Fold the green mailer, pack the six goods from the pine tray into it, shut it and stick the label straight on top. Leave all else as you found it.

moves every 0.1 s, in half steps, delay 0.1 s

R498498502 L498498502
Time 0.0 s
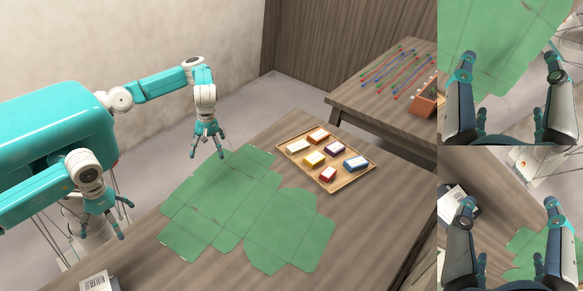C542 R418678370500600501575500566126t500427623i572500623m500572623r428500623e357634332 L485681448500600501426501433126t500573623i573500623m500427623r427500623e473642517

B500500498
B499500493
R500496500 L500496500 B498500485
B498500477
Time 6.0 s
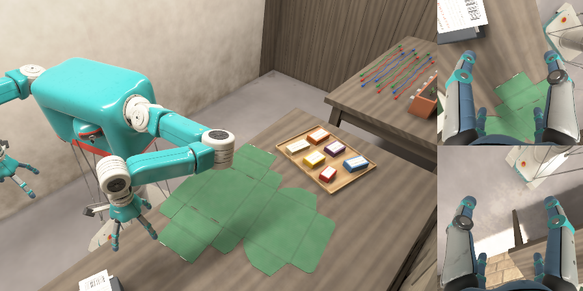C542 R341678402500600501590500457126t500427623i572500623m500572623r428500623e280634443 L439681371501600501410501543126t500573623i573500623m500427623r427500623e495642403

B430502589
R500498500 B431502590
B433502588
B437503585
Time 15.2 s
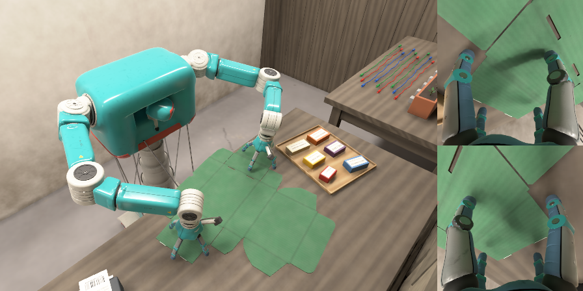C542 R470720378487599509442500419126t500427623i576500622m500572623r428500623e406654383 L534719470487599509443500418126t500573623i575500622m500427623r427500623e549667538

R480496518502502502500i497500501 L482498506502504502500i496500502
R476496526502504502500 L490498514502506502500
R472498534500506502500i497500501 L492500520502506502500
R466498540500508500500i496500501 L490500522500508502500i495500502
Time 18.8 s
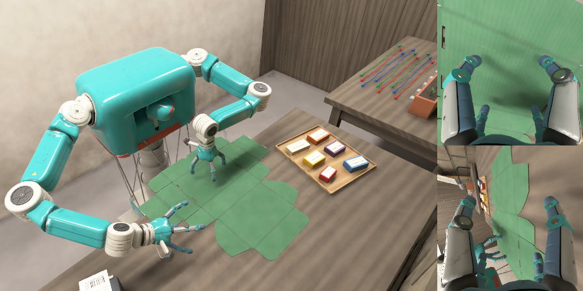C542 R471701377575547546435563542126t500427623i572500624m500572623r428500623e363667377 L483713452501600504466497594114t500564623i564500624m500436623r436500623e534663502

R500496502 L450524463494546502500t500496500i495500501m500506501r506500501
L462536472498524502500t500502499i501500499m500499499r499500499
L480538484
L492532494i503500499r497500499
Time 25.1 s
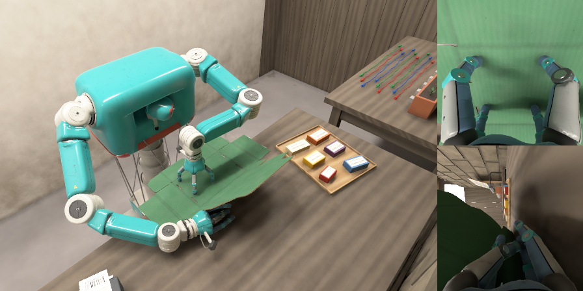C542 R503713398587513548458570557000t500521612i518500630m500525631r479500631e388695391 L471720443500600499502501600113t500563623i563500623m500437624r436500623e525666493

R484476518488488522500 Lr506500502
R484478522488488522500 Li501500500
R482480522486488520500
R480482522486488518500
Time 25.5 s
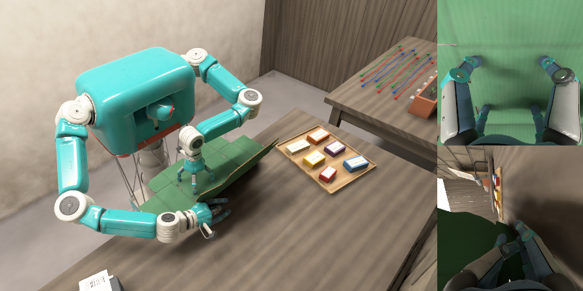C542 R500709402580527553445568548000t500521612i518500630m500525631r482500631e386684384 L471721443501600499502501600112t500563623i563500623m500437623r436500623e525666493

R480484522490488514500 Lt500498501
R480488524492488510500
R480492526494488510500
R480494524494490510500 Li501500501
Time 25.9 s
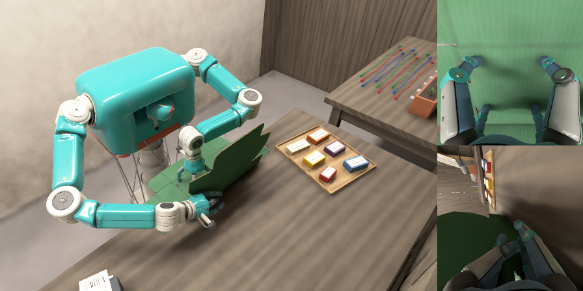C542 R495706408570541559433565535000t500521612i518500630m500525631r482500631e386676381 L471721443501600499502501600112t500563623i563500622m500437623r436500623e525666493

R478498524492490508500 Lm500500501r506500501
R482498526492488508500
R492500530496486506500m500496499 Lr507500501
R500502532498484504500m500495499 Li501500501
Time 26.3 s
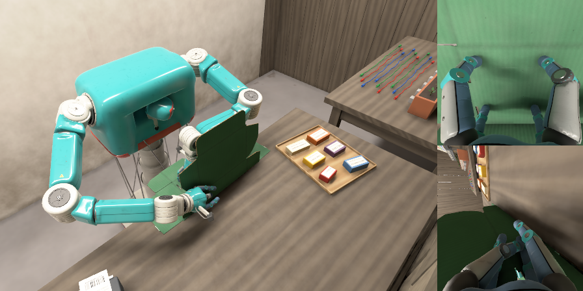C542 R491706413562548562426562525000t500521612i518500630m500524631r482500631e385672379 L471721443501600499502501600112t500563623i563500623m500437623r436500623e525666493

R504504534498484502500
R500504532498480502500m500494499
R488508528498472502500t500502498m500494499 Lr507500502
R484512530498466502500m500494499 L502526502
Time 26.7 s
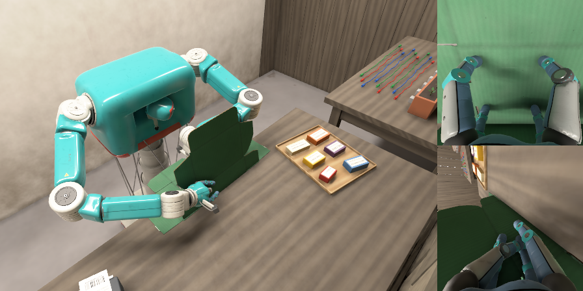C542 R491706419554550568423562516000t500520612i518500630m500523630r482500631e390672380 L471721443500600499502501600112t500563623i563500623m500437623r436500623e525666493

R480516530498466504500t500502497e530502510
R478520532498474504500t500505494m500496499e518502506
R474524534t500503496 Li501500500r508500502
R476522528t500504495m500496500
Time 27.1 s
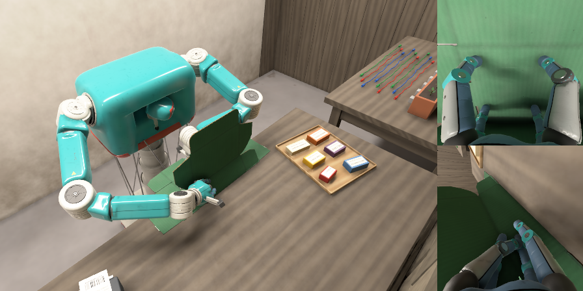C542 R488708423537553576421561496000t500518614i518500630m500519630r482500631e396672382 L471721443500600499502501600112t500563623i563500623m500437623r436500623e525666493

R484514520t500503496m500498500 Lm500499500
R494508510504502504500t500504495m500497501
R508494496506510504500m500498501 Lr508500502
R518484482506520502500t500504494m500497500
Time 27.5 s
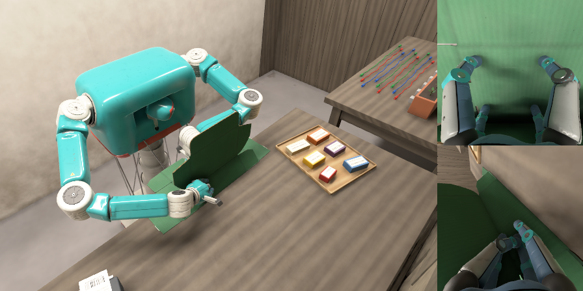C542 R486710425536553576421561495000t500515614i518500630m500517630r482500631e394672382 L471721443500600499502501600113t500563623i563500623m500437623r437500623e525666493

R522484476506530498500m500497499
R516492470506534496500
R508494458506534496500m500499500
R509496448506532496500 Lm500499499
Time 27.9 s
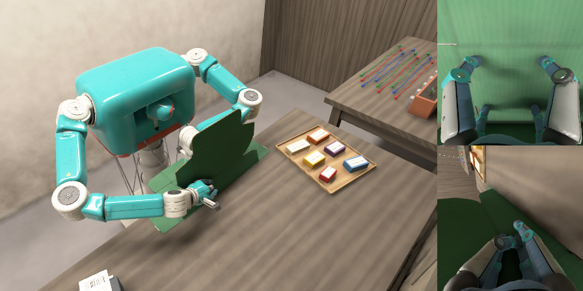C542 R490707420551550570422561512000t500515613i518500630m500519631r482500631e390672380 L471721443500600499502501600113t500563623i563500623m500437623r437500623e525666493

R519500448508530492500m500502500
R529504450510526490500m500503500
R537508452512524488500m500503500 Lr509500502
R536512458512522484500 Lm500501500
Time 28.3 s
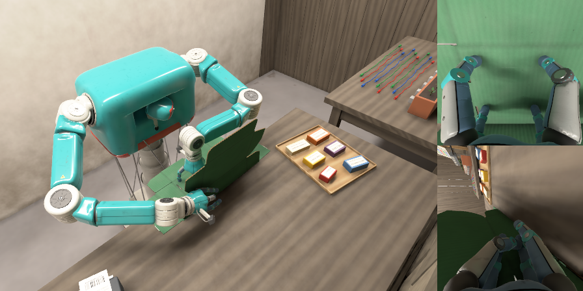C542 R493706411566545561429563530000t500516612i518500630m500522632r482500631e386674380 L471721443500600500502500600113t500563623i564500623m500437623r437500623e525666493

R528516466514520478500m500502501
R522520472516518476500 Li499500500
R520522474516516474500t500502499 Lm500500501
R516518480512514480500m500498500
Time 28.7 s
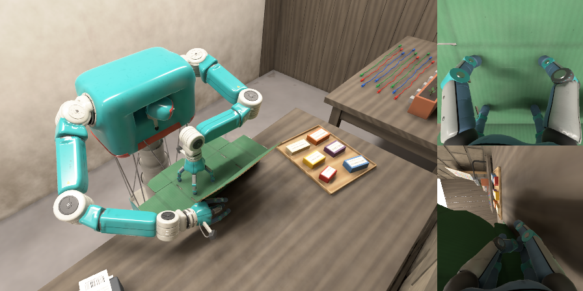C542 R501710402581526552446568549000t500518609i518500630m500528632r482500631e386686385 L471721443501600500502500600113t500563623i564500623m500437623r437500623e525666493

Rm500496500 Li499500501
R502500496m500495499
Rm500494499r499500500 Li498500501
Rm500496500r500500499 Li498500501
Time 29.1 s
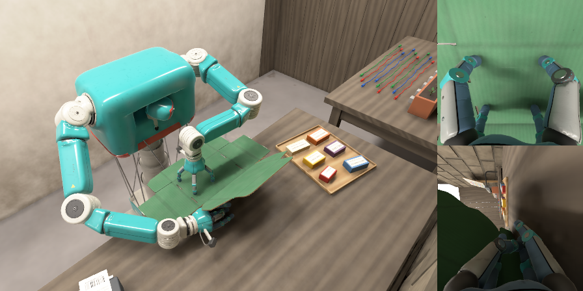C542 R503712399586516548455570556000t500519610i518500630m500527632r482500631e387693390 L471721443501600499502501600113t500563623i564500623m500437623r437500623e525666493

Rm500499500r499500500
Rr499500500
Rm500497500r501500500 Lt500497501r508500503
R500500498r501500500 Li497500502
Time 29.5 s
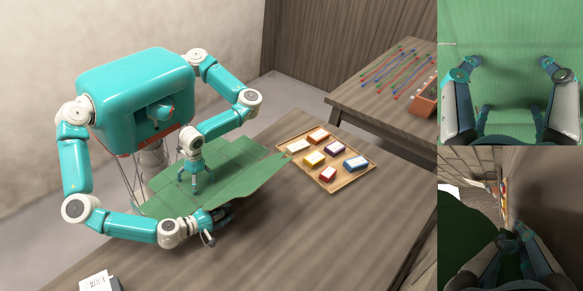C542 R503712399586517548455570556000t500519610i518500630m500527632r481500631e387693390 L471721443501600499502501600113t500563623i564500623m500437623r437500623e525666493

hold
Rm500494499 Lr508500502
R500500500m500495499
hold
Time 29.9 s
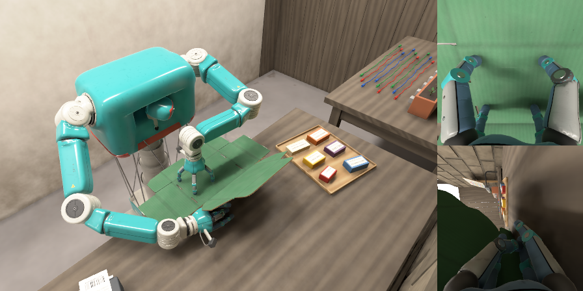C542 R503712399586517548455570556000t500518610i518500630m500527632r482500631e387693390 L471720443501600499502501600113t500563623i564500623m500437623r437500624e525666493

Rt500502498 L502528502t500497500
R500502498t500501498m500497499e502494504 Le498516508
Rm500497499e504490506 Li496500501e496512508
Re506488510 Le494506508
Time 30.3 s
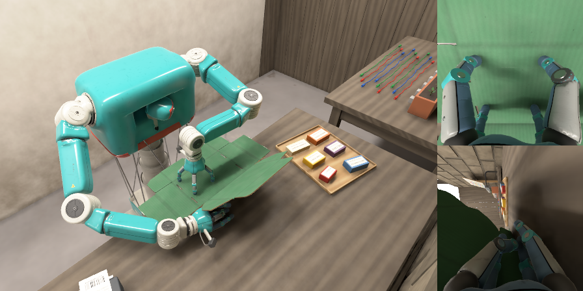C542 R503712399586517548455570556000t500517611i518500630m500526632r482500631e387693390 L471720443501600499502501600113t500563623i564500623m500437623r437500623e525666493

Rm500498499e506488514 L502530502r508500501e494504510
Rt500501499m500499499e508486516 Le494502510
Rm500499499e510482516 Lt500498501e492500510
Rt500501498m500499499e512478518 Li495500502e492498510
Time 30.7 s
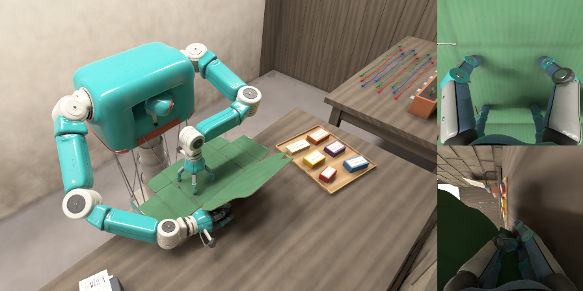C542 R503712399586517549455570556000t500517611i518500630m500526632r482500631e388690393 L471720443501600499502501600112t500562623i564500623m500437623r437500623e524663494

R502502498m500499499e514476520 Lt500499501m500501500e490496510
R502502498500500500500t500499500m500500498e516476522 L504530502r507500502e490496510
Rt500501499e516474522 Le488496510
R500500498e516472522 Le488494510
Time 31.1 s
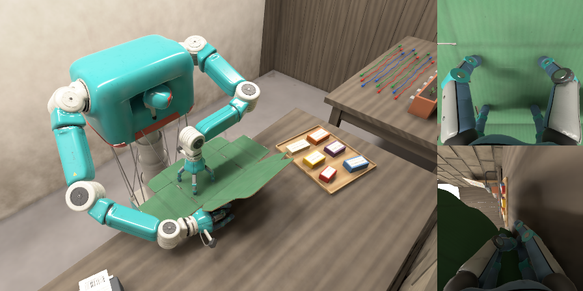C542 R503712399586516549455570556000t500516610i518500630m500525632r482500631e391685397 L471720443500600500502500600112t500562623i564500623m500437623r437500623e522659495

Rt500504498m500501500e518470522 L504530504i494500501e488494510
R502500496t500504499m500499500e522468522 Le486494512
Rt500504499m500497500e524466522 Le486496510
Rt500503500m500496500e526464522 L506530504e486496510
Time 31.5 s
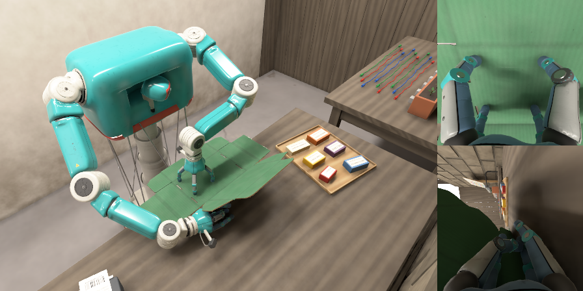C542 R503712399586516549455570556000t500519609i518500630m500525631r482500631e395678402 L470720443500600500502500600112t500562623i564500623m500436623r437500623e520654496

Rt500503499e530462522 Li493500502e486496512
R502498498t500502500e532462520 Le486498510
Re530466518 L506528504t500500501e488502510
Rt500501499m500494499e528472516 Lm500502501e490504510
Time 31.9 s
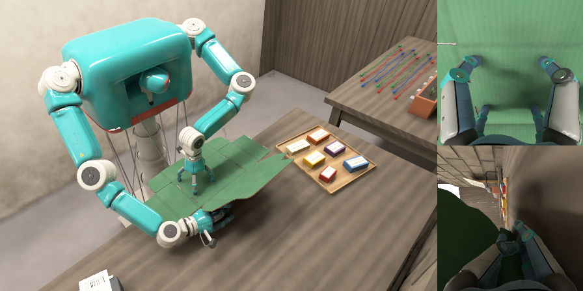C542 R503712399586516549455570556000t500521610i518500630m500525631r482500631e402670406 L470720443500600500502500600112t500562623i564500623m500436623r437500623e518650497

Re526476514 Le492506508
R502498498m500494499e520482510 Li492500502
Rm500495499e510490504 Lr507500502
Rt500501499 Lt500501500
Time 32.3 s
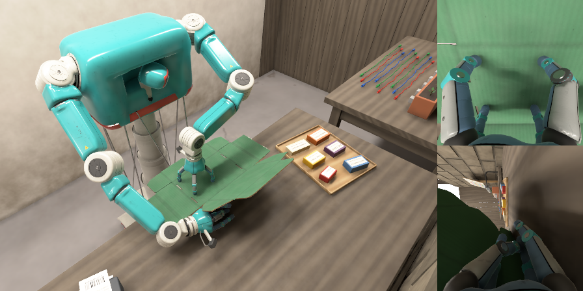C542 R503712399586517549455570556000t500521610i518500630m500525631r482500631e408665409 L470720443500600500502500600112t500562624i564500623m500437623r437500623e516647497

hold
hold
R468504482492494502500t500500499m500495498 L510504506500498500500t500500499i493500502m500502501r506500502
R436508465484486504500 L518482506500496500500t500497500i493500501m500504501r506500501
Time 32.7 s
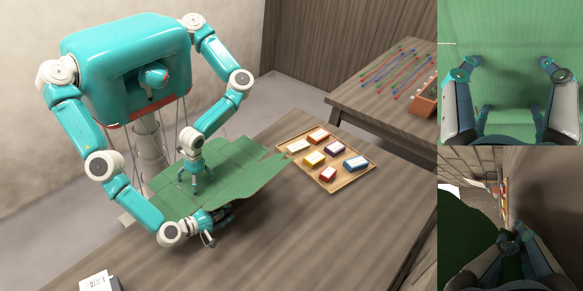C542 R502712399585517549454570555000t500521610i518500630m500525631r482500631e408664409 L470720443500600500502500600112t500563624i564500623m500437623r438500623e516647497

R422506457480482504500m500498499 L540478510500490500500t500489501i482500502m500518502r516500501
R424502465478482504500 L564482515498484500500t500478501i469500499m500533499r530500498
R424504471474480508500 L576492519498480502500t500466496i454500490m500548490r546500490
R420506473470478512500m500498500 L574498515500480502500t500504499i507500499m500494499r492500499
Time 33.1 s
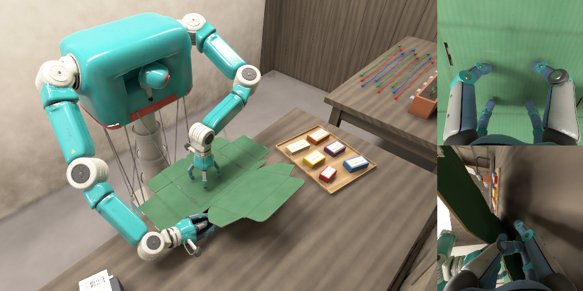C542 R486714390578528556446576537000t500520609i518500630m500524630r482500631e397664402 L481717445500600500494500600074t500547624i540500625m500459624r460500624e522645501

R418504477466478514500t500501500 L556506511500486500500i524500500m500476500r476500500
R424504481466478514500 L538516508500492498500
R452500489480486510500 L520526506500496498500
R486498502 L506528504
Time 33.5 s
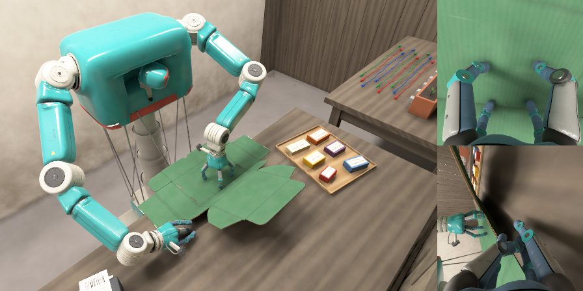C542 R469716385565549558435575509000t500521610i518500630m500525631r483500631e382661394 L492720447500600500484500599094t500555624i553500624m500447624r448500624e528644507

R516500522 L502526502r497500500
R532500538498498498500 Li504500500m500497500
R522496542490492494500 Lt500501500m500497500r496500501
R502492538482484490500 Li505500501m500496500
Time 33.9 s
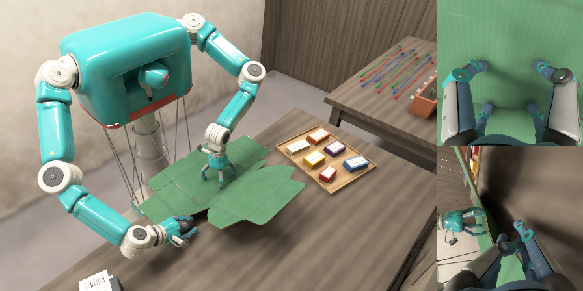C542 R472716391564550558435576505000t500521610i518500630m500525631r484500630e381661394 L492720447500600499484501599097t500556623i553500623m500446623r446500623e528645508

R486490530476480488500r498500500 Li506500501
R482492526474480486500 Lr495500501
R482492526476480486500 Li507500501m500496500r494500501
R482490532476480486500 Lm500497500
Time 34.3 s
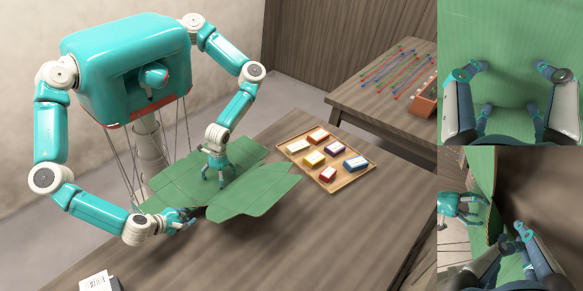C542 R469714398561555558444581483000t500521610i518500630m500525631r484500630e375661393 L492720447500600499484501599100t500556623i554500623m500443623r446500623e528645508

R486488538476480484500t500501499r499500501 Li508500501m500499500
R490488540478478482500 Lr493500500
R498486542478478484500t500500499r497500501 Li509500500r492500500
R506484542476480484500
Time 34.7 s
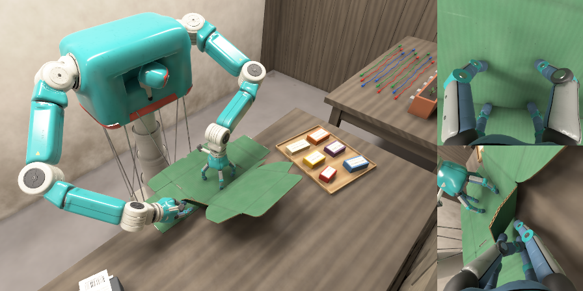C542 R466712406559557557459582460000t500521610i518500630m500525631r484500630e368661392 L492720447500600500484500599100t500557623i553500623m500443623r446500623e528645508

R510486538478480484500 Li510500500r491500500
R512490532478480484500t500501499r496500501 Li511500500
R516492528478478484500t500501500m500497500 Lr490500500
R518494524476478484500r499500500 Li512500500
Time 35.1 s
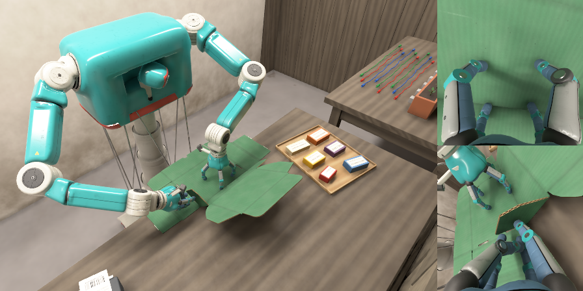C542 R468710413558560556474578443000t500520609i518500630m500524631r481500631e367661392 L492720447500600500484500599100t500557623i553500623m500443623r446500623e528645508

R520498522476478486500 Lm500500499r489500500
R522500522478478486500t500501499m500493498 Li513500499r488500499
R526502520478478484500m500494498r501500500 Li514500499m500501500
R526504516480482486500m500497499 Lr488500499
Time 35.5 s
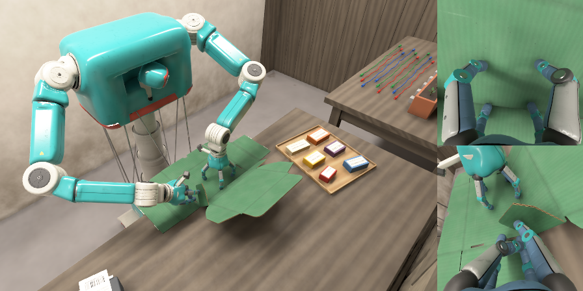C542 R472709420555563554497567426000t500520610i517500630m500524631r481500631e371661392 L492720447500600500484500599100t500557623i554500623m500443623r446500623e528645508

R508500502496496496500 Li514500499r488500499
R488498488512510508500r501500500
R478496482518516512500r501500499e480492494
R480494482518518512500 Lr494500499
